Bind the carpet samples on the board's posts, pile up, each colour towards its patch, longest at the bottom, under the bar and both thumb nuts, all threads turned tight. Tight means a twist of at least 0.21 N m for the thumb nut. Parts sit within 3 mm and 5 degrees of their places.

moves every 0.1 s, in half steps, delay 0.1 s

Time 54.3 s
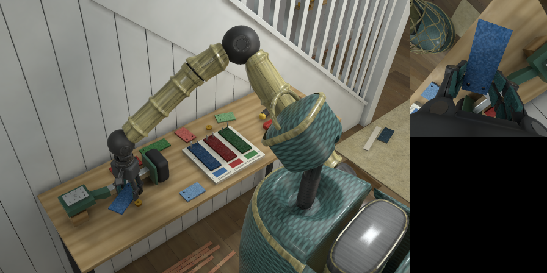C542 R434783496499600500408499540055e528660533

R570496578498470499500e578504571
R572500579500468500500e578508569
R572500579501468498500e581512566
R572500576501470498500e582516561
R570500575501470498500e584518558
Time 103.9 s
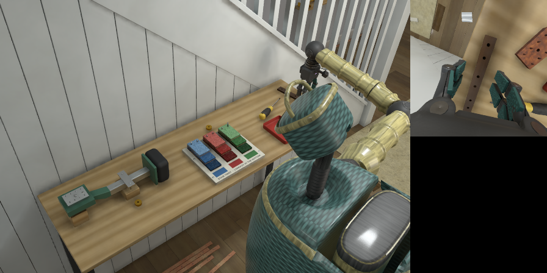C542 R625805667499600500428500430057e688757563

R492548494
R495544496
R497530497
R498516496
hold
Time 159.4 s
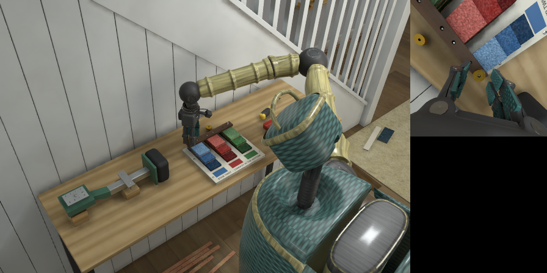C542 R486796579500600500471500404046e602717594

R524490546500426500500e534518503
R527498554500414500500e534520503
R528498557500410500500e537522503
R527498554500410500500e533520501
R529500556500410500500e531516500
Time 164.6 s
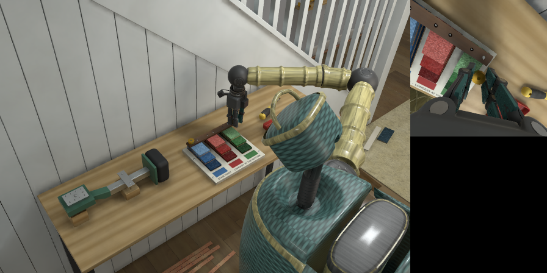C542 R533795603499600500560500580025e652734586

R464508524e464498514
R468506523
R481506513
R493506505
R501508498
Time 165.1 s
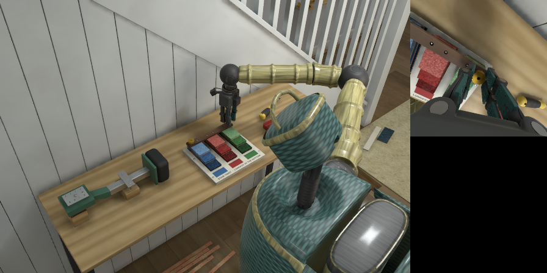C542 R526797609500600500560500580025e644733589

R503508497
R500510497
R498508499
hold
hold
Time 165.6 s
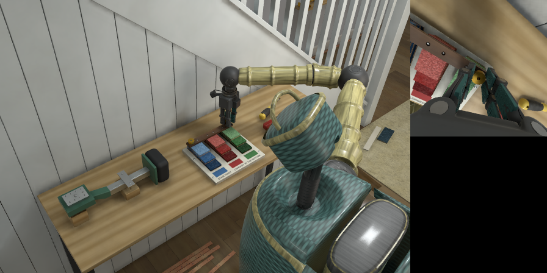C542 R526800609500600500560500580025e644733589

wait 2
R498506499
R498510499500506500500
R498510499500542500500
R498510499500580500500e496504502
R500510500500598500500e500502500
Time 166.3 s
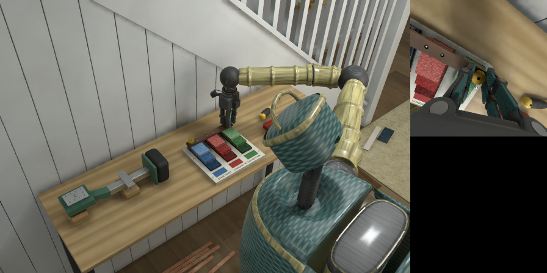C542 R526800609500600500569500572025e644733589

R500510500500602500500e500502500
R498510499500604500500e500500500
R498508499500604500500
R498508499500602500500e500500500
R498508499500602500500e503504500
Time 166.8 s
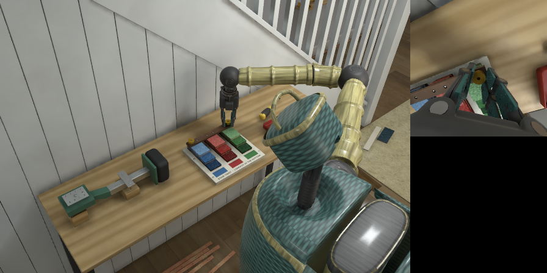C542 R526800609500600500599500487025e644732589

R498508499500602500500e503502500
R498508499500604500500
R498508499500604500500
R498508499500602500500e503502500
R498508499500602500500e499508502
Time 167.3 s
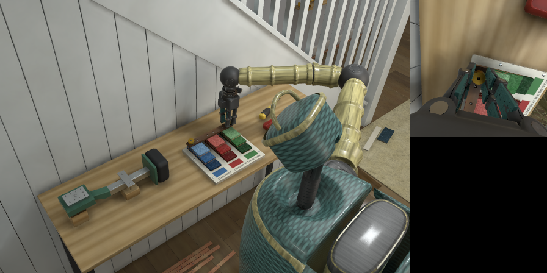C542 R526800609500600500547500412025e644732589

R498508499500604500500
R498508499500604500500
R498508499500602500500
R498508499500602500500e500502500
R498508499500602500500e500504500
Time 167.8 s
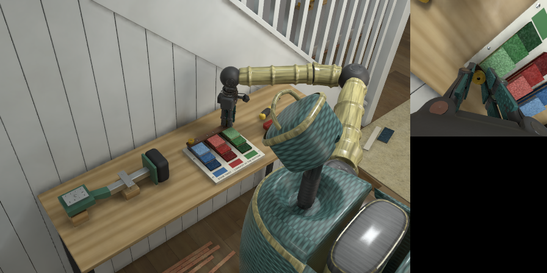C542 R526800609500600500456500410025e644731589

R498508499500604500500e500502500
R498508499500604500500
R498508499500602500500
R498506499500602500500e500498500
R498506499500604500500
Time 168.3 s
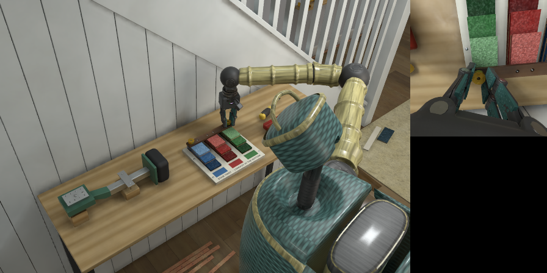C542 R526800609500600500401500484025e644730589

R498506499500604500500e499504502
R498506499500602500500
R498506499500602500500
R498506499500576500500
R498506499500536500500
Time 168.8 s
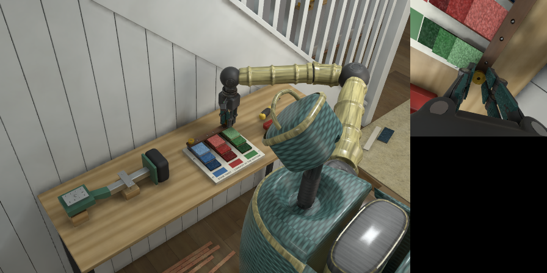C542 R526800608500600500430500571025e644730589

hold
hold
R498506499500500500511
hold
hold
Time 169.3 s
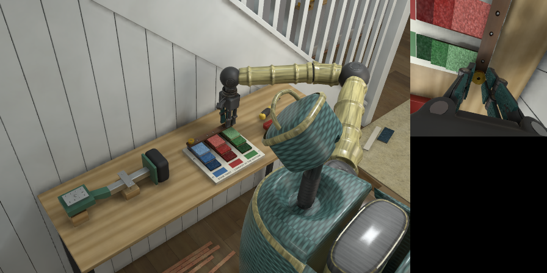C542 R526800608500600500442500581026e644729589

hold
R500498500500490500500
R500498500500454500500e500504500
R498496499500418500500
R498496499500402500500e503504500
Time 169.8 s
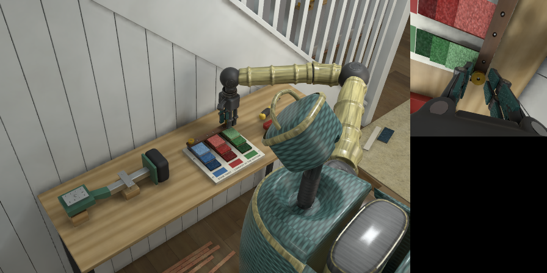C542 R526801609500600500430500572036e644730589

R498494499500398500500
R498496499500398500500e499506502
R498496499500398500500
R501498498500398500500
R501498498500398500500e503506500
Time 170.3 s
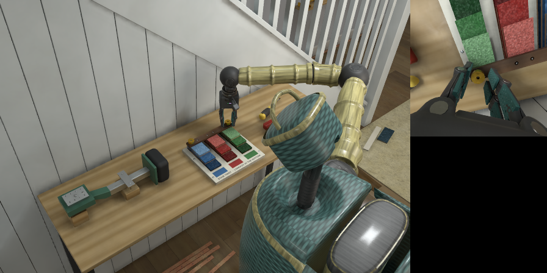C542 R526800609500600500401500486036e644731589

R500498497500400500500
R498500499500400500500
R498498499500398500500e499506502
R500498500500398500500
R500500500500398500500
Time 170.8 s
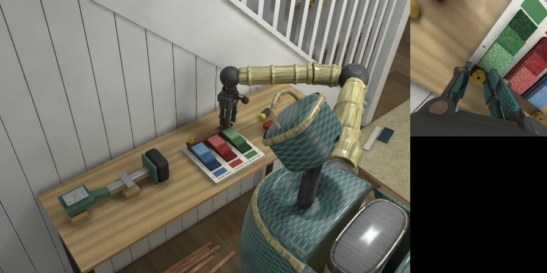C542 R526800608500600499453499411036e644732589

R498500499502398501500
R500500497500398500500e503506500
R501500498500398500500
R500500500500400500500
R498498499500400500500e499504502
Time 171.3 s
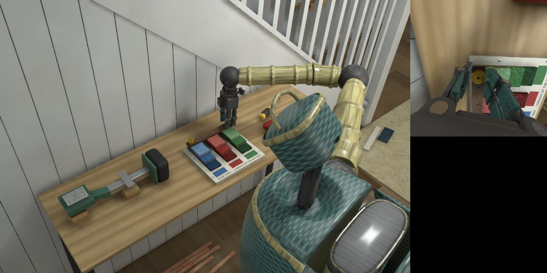C542 R526800609500600499546499411036e644732589

R498498499500398500500
R498500499500398500500
R498500499500398500500e503504500
R498498499500398500500
R501498498500398500500
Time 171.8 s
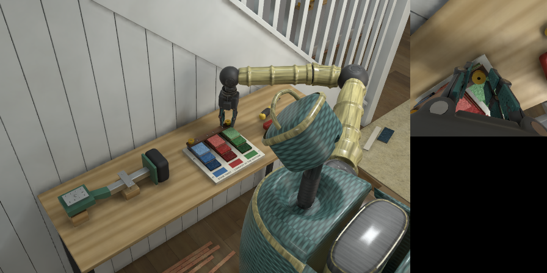C542 R526800609500600500599500485036e644733590

R501498498500398500500e503504500
R498500499500400500500
R498500499500400500500
R498498499500428500500
R501498498500470500500
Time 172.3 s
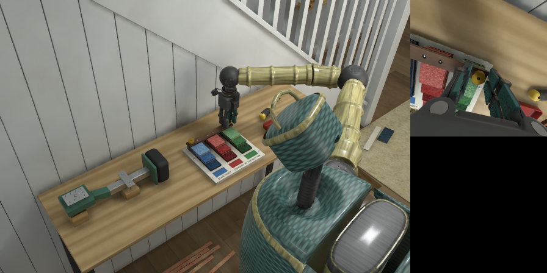C542 R526800609500600500570500572036e644733590

hold
R498500499500500500500
R498500499500500500464
hold
hold
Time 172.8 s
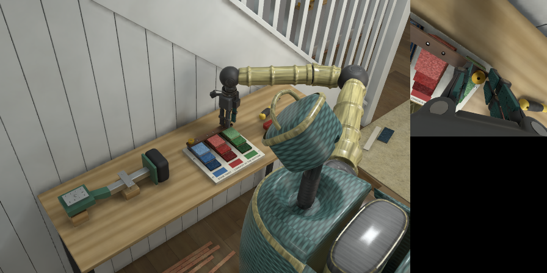C542 R526800609500600500559500581031e644733589

hold
R498498499500502500500
R498500499500530500500e499508502
R498500499500572500500
R500500497500596500500
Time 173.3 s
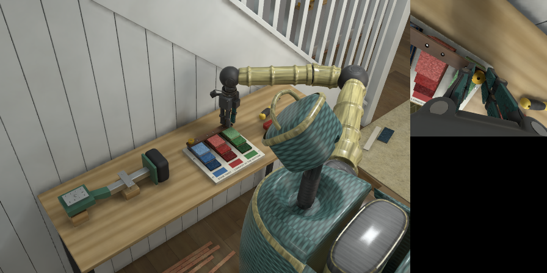C542 R526800609500600500566500575024e644734590

R500500497500600500500
R500500497500600500500e497500500
R500500497500602500500
R498500499500602500500e500502500
R498500499500602500500
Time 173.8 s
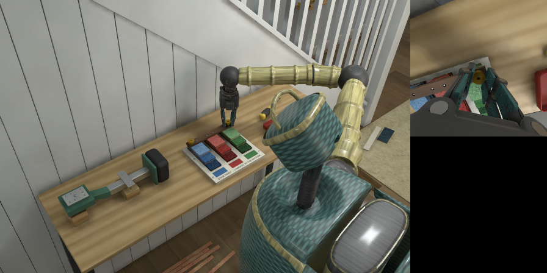C542 R526800609500600500600500493024e644733589

R498500499500602500500
R498500499500602500500e497496500
R498500499500602500500
R498500499500602500500e500502500
R498500499500602500500
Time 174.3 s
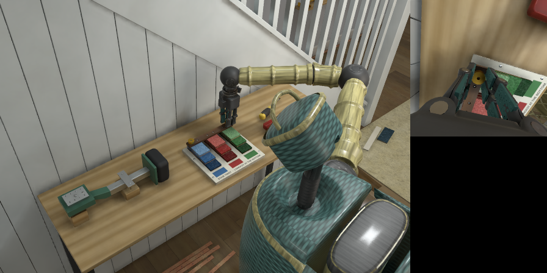C542 R526800609500600499552500414024e644732589

R498500499500602500500
R497500500500602500500e500498500
R497500500500602500500
R497500500500602500500e500498500
R497500500500602500500
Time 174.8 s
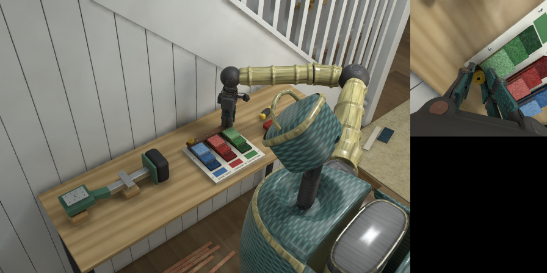C542 R526800608499600500460500408024e644731589

R497500500500602500500e500498500
R497500500500602500500
R497500500500600500500e499504502
R497500500500600500500
R499500502500602500500
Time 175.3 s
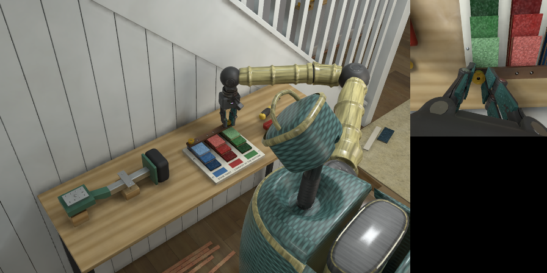C542 R526800608500600500402500479024e644731589

R499500502500602500500
R499500502500602500500e500500500
R499500502500602500500
R499500502500586500500
R500500500500548500500
